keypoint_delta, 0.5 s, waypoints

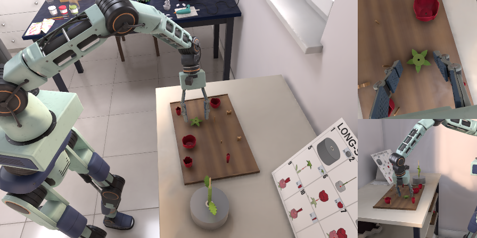R 11 782 750, 5 90 -43, -99 -1 -12, 72. Base. Camera 1629, -6 73 68, 100 8 0

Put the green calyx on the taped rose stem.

R501512495500500501500500501 B500500500
